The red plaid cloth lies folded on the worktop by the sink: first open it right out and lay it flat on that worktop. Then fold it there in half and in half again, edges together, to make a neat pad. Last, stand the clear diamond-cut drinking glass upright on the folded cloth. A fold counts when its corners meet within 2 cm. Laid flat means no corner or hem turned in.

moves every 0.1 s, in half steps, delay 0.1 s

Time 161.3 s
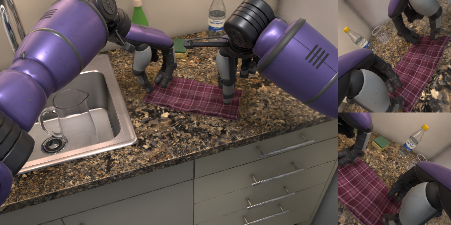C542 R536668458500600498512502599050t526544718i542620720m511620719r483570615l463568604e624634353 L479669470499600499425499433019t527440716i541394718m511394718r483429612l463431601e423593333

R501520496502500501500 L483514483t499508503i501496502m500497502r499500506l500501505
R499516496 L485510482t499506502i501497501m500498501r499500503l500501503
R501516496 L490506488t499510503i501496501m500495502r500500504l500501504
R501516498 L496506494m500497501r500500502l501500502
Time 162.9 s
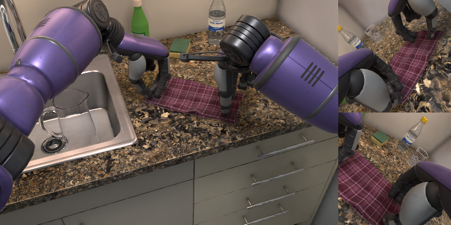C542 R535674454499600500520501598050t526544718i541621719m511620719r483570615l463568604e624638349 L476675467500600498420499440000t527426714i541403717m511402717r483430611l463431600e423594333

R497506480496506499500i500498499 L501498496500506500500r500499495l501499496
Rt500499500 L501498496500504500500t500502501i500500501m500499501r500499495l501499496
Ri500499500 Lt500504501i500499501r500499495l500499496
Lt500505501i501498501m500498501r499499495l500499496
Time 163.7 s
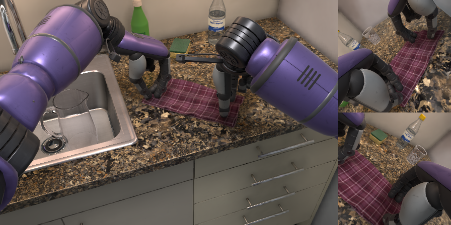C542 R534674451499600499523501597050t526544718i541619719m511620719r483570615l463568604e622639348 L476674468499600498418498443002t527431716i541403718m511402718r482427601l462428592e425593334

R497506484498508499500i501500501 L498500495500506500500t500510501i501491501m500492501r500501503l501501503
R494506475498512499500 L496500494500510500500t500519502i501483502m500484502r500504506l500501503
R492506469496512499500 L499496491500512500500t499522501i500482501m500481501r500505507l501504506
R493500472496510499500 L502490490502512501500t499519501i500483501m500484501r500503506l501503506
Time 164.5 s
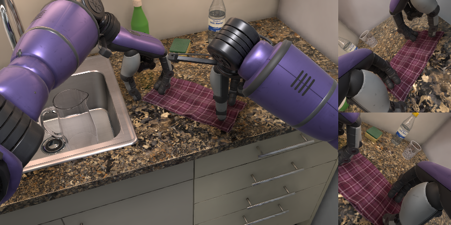C542 R532670445499600499531501595050t526543718i542619720m511620720r483570615l463568604e617640346 L473671467499600497414497448056t526458718i541376719m511376719r483432613l463432603e427590336

R501446498498466499500e531472532 L504442495502466501500e482488498
R502452501499468502500e539468538 L497454497501468498500i500503500m500503500e487486500
R502470501499480502500e524474528 L498472499501482498500
hold
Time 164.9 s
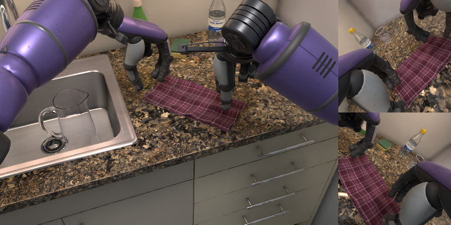C542 R532660445501600499509501600050t526543718i541619719m511620720r483570615l463568604e624636352 L475660467498600499428498430051t526456718i541379719m511379719r483430615l462432604e415590331

hold
hold
hold
hold
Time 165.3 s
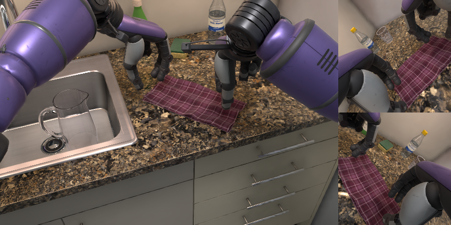C542 R532660445500600498508502600050t526543718i541619719m511620720r483570615l463568604e626635352 L475660467499600498428498430051t526456718i541380719m511379719r483430615l462432604e415590331

R501498498 L501496496
R500498500
hold
R501498498
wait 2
Re480500497
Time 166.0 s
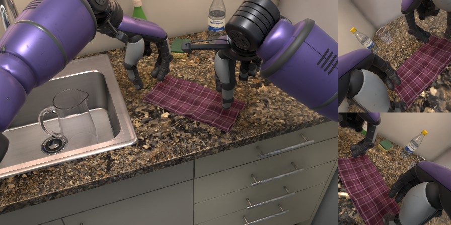C542 R532660445500600498508502600050t526543718i541619719m511620720r483570615l463568604e626635352 L475660467499600498428498430051t526456718i541380719m511379719r483430615l462432604e415590331

Re461512484
Re448520473
R498500495500500500500e443522469
Re441520468
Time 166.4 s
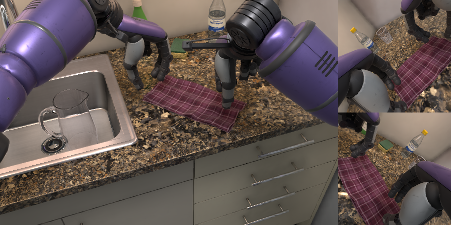C542 R533660445500600498508502600050t526543718i541619719m511620720r483570615l463568604e621639348 L475660467499600498428498430051t526456718i541380719m511379719r483430615l462432604e415590331

Re440516465
Re443512469
R499498496
Re480498497
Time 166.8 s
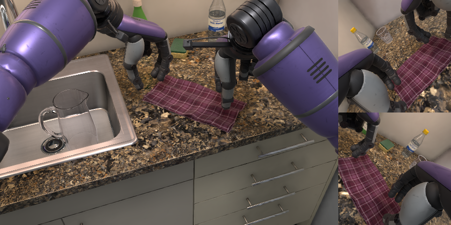C542 R532660445499600497508503600050t526543718i541619719m511620720r483570615l463568604e611644340 L475660467499600498428498430051t526456718i541380719m511379719r483430615l462432604e415589331

hold
hold
hold
R503494514502492501500e519482528 L503494491501484498500
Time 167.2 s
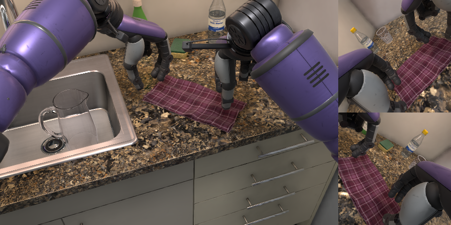C542 R532660445500600498508502600050t526543718i541619719m511620720r483570615l463568604e609645339 L475660467499600498428498430051t526456718i541380719m511379719r483430615l462432604e415590331

R507494528504482501500e547472545 L510492484501468496500
R510492536503478503500e562468552 L511492481504464495500
R507490532502478507500e563466549 L514490480504466495500
R510488531504478508500e563466544 L512492479501466496500
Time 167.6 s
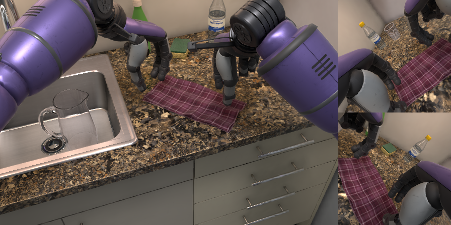C542 R533660450501600500497500600050t526543718i541620719m511620720r483570615l463568604e618642345 L476659465501600500443500418050t526456718i541380719m511379719r483430615l462431604e408593326

R510488531504478508500e562466540 L514494480499466496500
R508492531503478510500e560464539 L516496480499466496500
R504494531503476510500e558460538 L518496481499468496500
R500494528503474510500e551460536 L518498481499468497500
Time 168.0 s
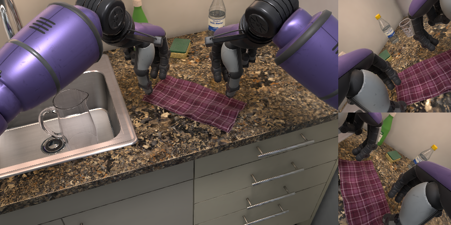C542 R534659457498600501481499598050t526543718i541620719m511620720r483570615l463568604e631635353 L479658461504600503468504405050t526456718i541380719m511379719r483430615l462431604e402596322

R497494526502472507500e535466528 L520502480497468497500
R492498523502470507500 L524504481497468497500
R488498521501468509500 L526504482496466499500
R485500518502466507500 L526504482496468501500
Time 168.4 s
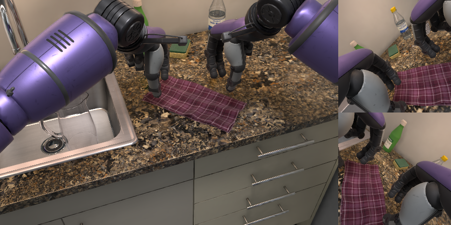C542 R533659463496600500460499592050t526543718i541620719m511620720r483570615l463568604e640628359 L483658458508600505494506400050t526456718i541380719m511379719r483430615l462431604e402600320

R484500515502466507500 L528506482496470501500
R481502512500466506500 L527506484496472501500
R479502511500466506500 L527508484496472501500
R477502511502466505500e478460526 L529510485496474501500e557504529
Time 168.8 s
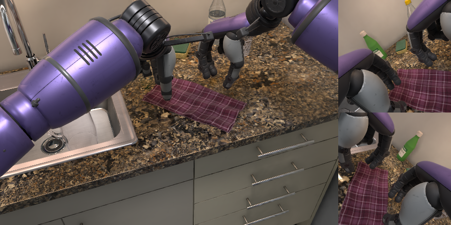C542 R529660467495600497437500578050t526543718i541620719m511620720r483570615l463568604e640622363 L488659455508599507519505402050t526456718i541380719m511379719r483430615l462431604e408604322

R476504508502466505500e473456526 L530510483495474502500
R478502507501466504500 L527508484495474502500
R476502506500466506500 L527508484496474501500
R474502507501468504500 L527512484496474501500
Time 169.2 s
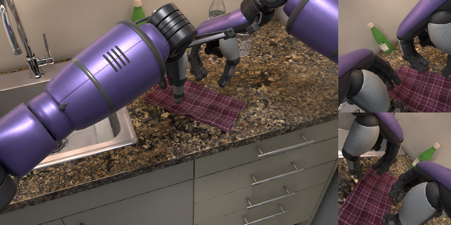C542 R524662469496600494418500557050t526543718i541620719m511620720r483570615l463568604e636614368 L494660452508599508539504408050t526456718i541380719m511379719r483430615l462431604e416606325

R474504507501468504500 L527510484496472501500
R472502507501466504500 L530508483496472501500
R477502504501468503500 L529506485496476501500
R485498499502482501500 L519506490497486503500
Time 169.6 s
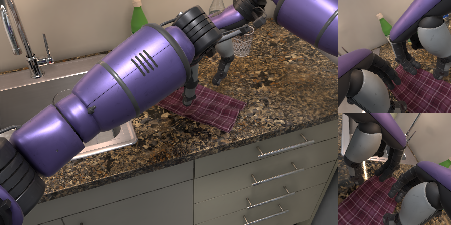C542 R518664471496599490406499533050t526543718i541620719m511620720r483570615l463568604e624604373 L499662450509599509558502419050t526456718i541380719m511379719r483430615l462431604e426609327

hold
hold
hold
L501498496498500499500
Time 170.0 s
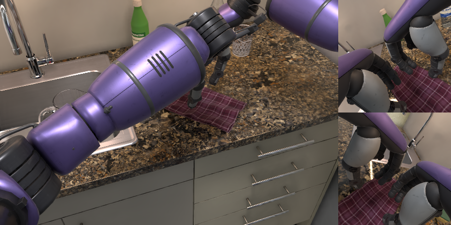C542 R517664472497599490403499525050t526543718i541620719m511620720r483570615l463568604e618599374 L501663449507599508563502423050t526456718i541380719m511379719r483430615l462431604e431609329

R499498496
hold
R499496496
hold
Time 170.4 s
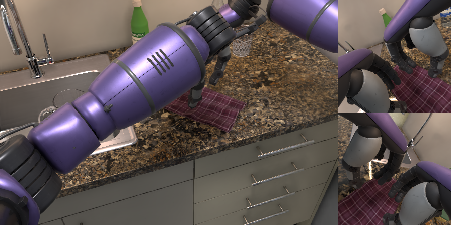C542 R516664472497600491403499525050t526543718i541620719m511620720r483570615l463568604e619600373 L501663449507599508563501423050t526456718i541380719m511379719r483430615l462431604e431609329

hold
hold
R501496496
R499510497500496500500 L503510503500498500500
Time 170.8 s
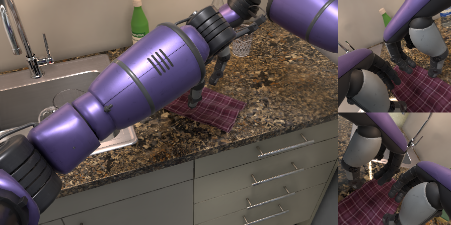C542 R516664472497600491403499525050t526543718i541620719m511620720r483570615l463568604e619600373 L501663449507599508563501423050t526456718i541380719m511379719r483430615l462431604e431609329

R495532502500492500500 L509536512500492500500e539502510
R492540504502490501500 L510548512500490500500
R496530499 L506540506
R501516492 L503524499
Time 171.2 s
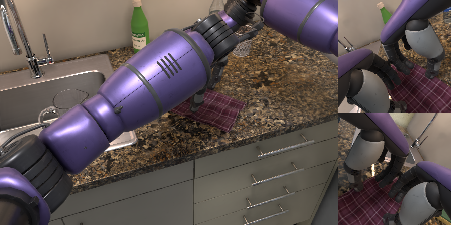C542 R515671473497599490402499519050t526543718i541620719m511620720r483570615l463568604e612596374 L503671451507600507567500426050t526456718i541380719m511379719r483430615l462431604e436610330

R500512487504500501500 L500518494
R499510491 L499514496
L498510499
Rt500501500m500501500
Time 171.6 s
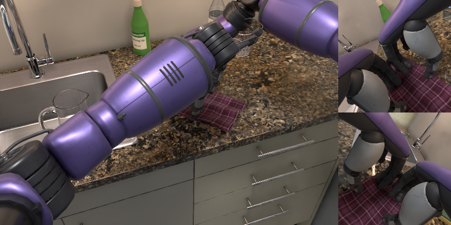C542 R514674473496600491402498519050t527543718i541620719m511619719r483570615l463568604e611597373 L503674451507599508567501426050t526456718i541380719m511380719r483430615l462431604e436612329

L501506498
hold
hold
Rt499500501 Lt501499500i500501500m500501501
Rt499503501i500496501m500496501 Lt500496500i500504500m500504500
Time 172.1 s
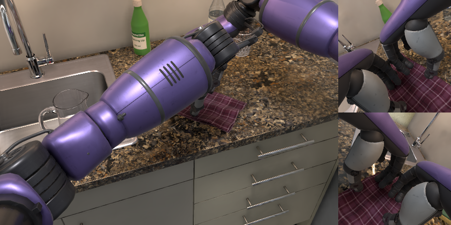C542 R515674473497599491402499520048t527545717i541620719m511620719r483570615l463568604e611597373 L503674451507599508567501426050t526456718i541380719m511380719r483430615l462431604e436612329

Rt499503500
Rt499505500i500495500m500496501 Lt500495500i500504500m500505500
R499500491t499505499i500493499m500496500 Lt500496500i500504500m500504500
Rt499505500i500494500m500496501 Lt500496500i500504500m500504500
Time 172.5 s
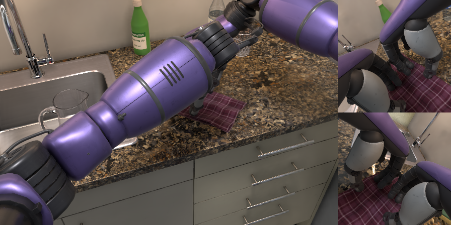C542 R515674473497600491402499520040t527549718i541614720m511616719r483570615l463568604e611597373 L503674451507599508567501426041t526452718i541385719m511385719r483430615l462431604e436612329

Rt500504500i500495500m500501500 Lt500496500i500504500m500504500
Ri500495500 Lt500495500i500504500m500504500
Rt499500500i500494500 Lt500495500i500504500m500504500
Ri500495500 Lt500495500i500504500m500505500
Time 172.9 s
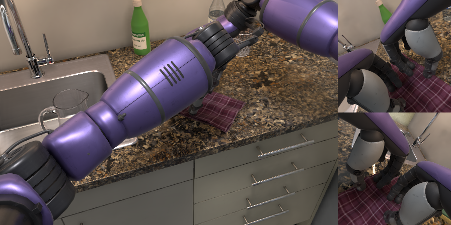C542 R515674473497600491402499520033t527552718i541607720m511615718r483570615l463568604e611597373 L503674451507599508567501426032t526448718i541390719m512389719r483430615l462431604e436612329

Ri500494500 Lt500495500i500504500
Ri500494500 Lt500495500i500504500m499505500
Ri500494500 Lt499494499i500504500m499505500
Ri500494500 Lt499494499i500505500
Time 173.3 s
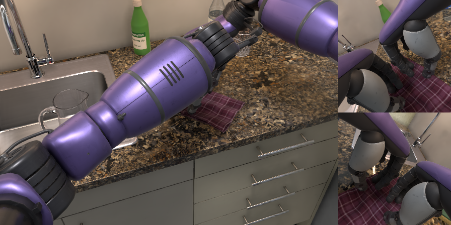C542 R515674473497600491402499519031t526551718i541600720m511615718r483570615l463568604e611597373 L503674451507599508567501426022t527443718i541395719m511394719r483430615l462431604e436612329

Ri500493500m500501501 Lt500495500i500505500m500505500
Ri500493500 Lt500496500i500505500
Ri500493499m500501501 Lt500496500i500506500m500504500
Rt500506499i499497498m500499500 Lt500495500i500506500m500505500
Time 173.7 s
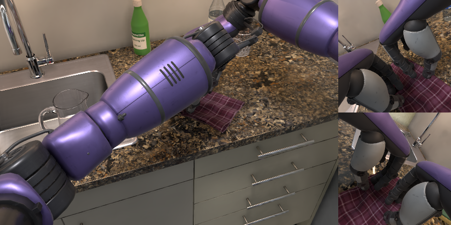C542 R515674473497600491402499519026t526551718i542591720m511616719r483570615l463568604e611597373 L503674451507599508567502426012t527438718i542400720m511398719r483430615l462431604e436612329

Rt501513498i499496498m499495499r500501496l500501496 Lt500495500i500507499m500505500
Rt501518496i498494498m499492498r500500495l501501495 Lt500495500i500508499m500499500
Rt501515496i499494498r500500495 Lt499494500m500498500
Rt500510497i499495498m500494499r500500495l501501496 Lt499494499i499507499
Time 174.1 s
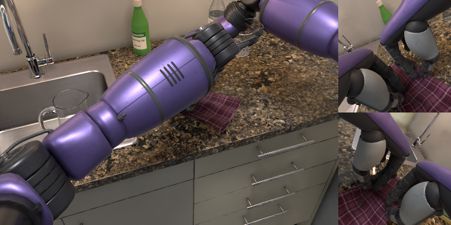C542 R515675473497599490402498519006t527565715i540585718m511611717r483570611l463569600e611597373 L503674451507599508567502426004t527433718i543406720m511400719r483430615l462431604e436612329

Ri499496499m500496500r500501495l501501496 Lt499493499
Rr500501495l501501496 Lt500494499
Rt500506499i499495499m499497501r499501495l500501496 Li499502499
Ri499494498m499497501r499501495l500501496 Lt500494498i498505498m499503499l501500499
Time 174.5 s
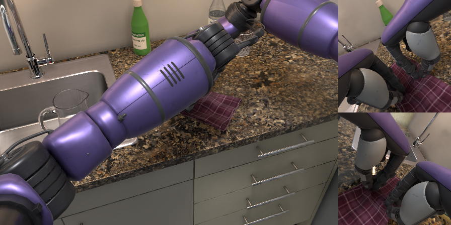C542 R515675473496599490402498520002t527568714i540585718m511607716r483571605l463571595e612598373 L503674451507599509567502426000t527429718i542409720m512399719r483430615l462431604e436612329

Rt501507499m499496501r499501495l500501496 Lt501488496i498509497m499507498r500499496l501499496
Rt501508498m500496500r500502496l500501497 Lt501482493i497512496m499509496r500500495l501499495
Rt501509498m500496500l500502498 Li497512496r500500495l501499496
Rr500503498 Lr499500495l501499496
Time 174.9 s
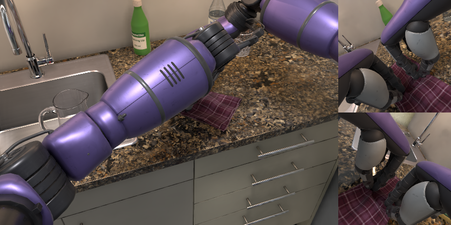C542 R515675473496599490402498520000t527568715i541585718m511605716r483572599l462572590e612597373 L503674451507599509567502426000t526425717i543409720m511402718r483430611l463430600e436612329

Rr499503499 Lr499499495l501499496
Rt501509497m500497500 Lr500499495l500499496
Rr499501499 Lr500499495l500499496
Lr500499495l500499496
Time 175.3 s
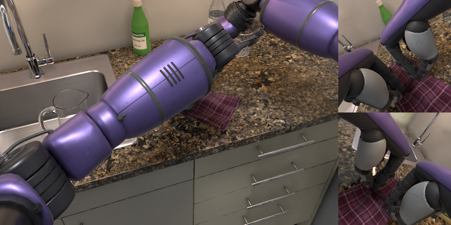C542 R515675473497599490402499519000t527569715i541585719m511603716r482575598l461574589e611597373 L503674451507599509567502426000t526426717i543409720m511403718r483429605l463429595e436612329

Lr499499495l500499496
Lr499498497l500499496
Lr499498498
Lr500497499
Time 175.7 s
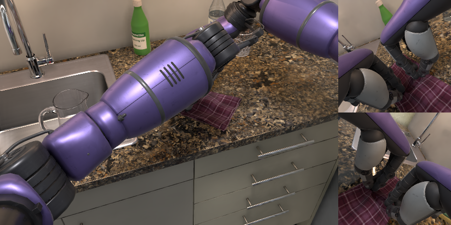C542 R515675473497599490402498519000t527569715i541585719m511603716r482575598l461574589e611597373 L503674451507599508567502426000t526426717i543409720m511403718r482428599l462427590e436612329

Lr500497499
hold
Lr499499499
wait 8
R498480495 L497490497
R499460496 L497468497499500502500
R499442496503500503500m499498500 L496448499501500503500
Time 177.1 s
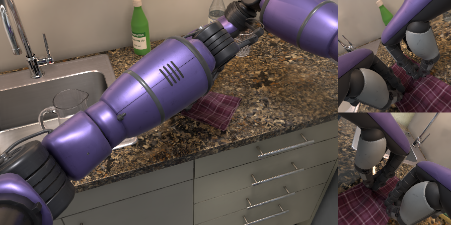C542 R516674473497599490402499520000t527569715i541585719m511602716r482575598l461574589e612597373 L503673451507599508567502426000t526425717i542410720m511403717r482425598l461427589e436612329

R493426495t501509498 L501438498501500503500e511466521
R491438495503500503500 L501454496
R489462494t500493503i500502501m501505503r500499503l501498503
Rt500498503m501501503r500496518l502495515 L499502497497500501500
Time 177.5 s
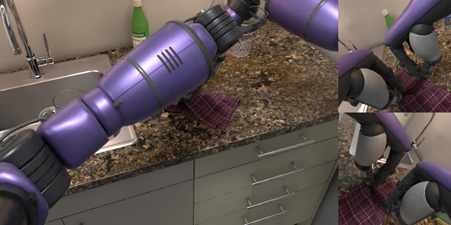C542 R516665473496600491402498521000t526570715i541586719m510601717r482575598l461574589e615597374 L502662451506599510567503426000t525425717i542411720m511403717r482425598l461427589e435608331

Rm501499502
Rt500505500i500504500m500495500l501498509
Rt500506500m500495500 L501496496
Rt500504500m500495500
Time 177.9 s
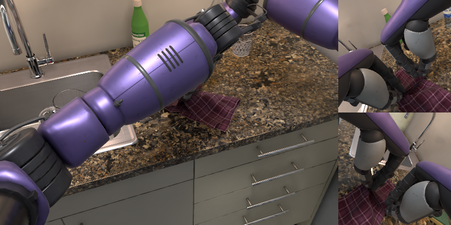C542 R515663473495600491402497520000t526569718i541589720m511600719r482571616l463568604e615597374 L502663451505599509567503426000t525425717i542411720m511403717r482425598l461427589e435607331

Rm500495500
Rm500495500
Rt500504498i500498499m500499499
R503494492t501509497i499496498m499498498r500500496l501501497 L499496496
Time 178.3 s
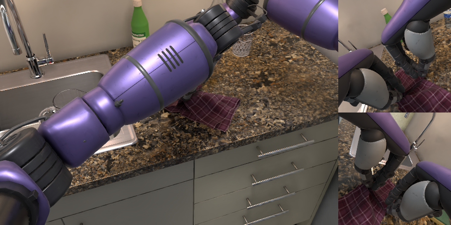C542 R515664473495599491402497520000t526572718i541592720m511593719r482571616l463568604e615597374 L502663451505599509567503426000t525425717i542411720m511403717r482425598l461427589e435607331

Rt502516495i498492497m499495497r500500495l501501495
Rt501508498i499495499m500497499r500500495l502501495
Rt500501500i500498500m500501501r500501495l501501496
Rr500501495l501501496
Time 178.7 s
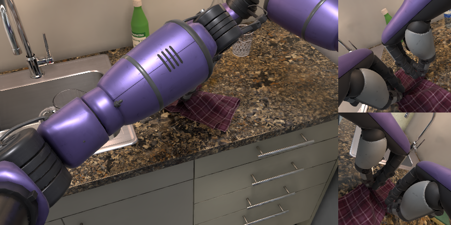C542 R515664473495600491402497520000t526575717i542591720m511593718r482571610l463570599e615597374 L502663451505599509567503426000t525425717i542411720m511403717r482425598l461427589e435607331

Rt501501499i499499499r500501495l500501496
Rt501501499r500501498l500500499
Rt501502499i499498499r500501501l500499501
Rt501500500i500501500m500502500r500500502l501499502 L501504496
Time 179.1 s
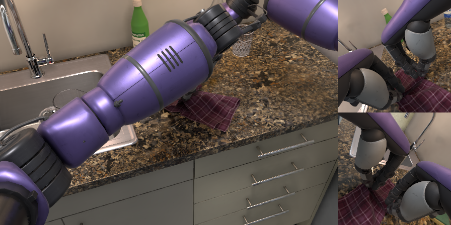C542 R515664473495600491402497520000t526574717i541591719m511594719r483572606l463570595e615597374 L502663451505599509567503426000t525425717i542411720m511403717r482425598l461427589e435607331

R502498494t500490501i501509501m501510500r500499503l500499503 L501512496
R504498495t501481501i501519501m500518501r500497506l501499507 L502520494
R504500495t500477501i500521500m500518501l501499507 L501524496501500498500
R504498495t500485500r500500504l500500503 L501524496
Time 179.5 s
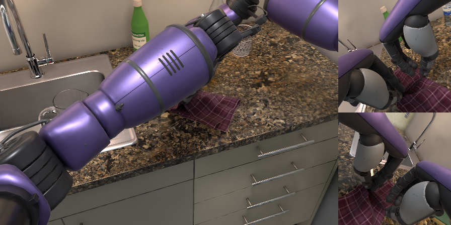C542 R515665473495600491402497520021t527560718i542605720m511608719r483569611l463569602e615597374 L502667451505600508567503426000t525425717i542411720m511403717r482425598l461427589e436609331

R505498493501500498500r500501503l500500501 L501522496
R504498495 L502520494
R502500494 L502516494498500499500
R502502494 L501514496
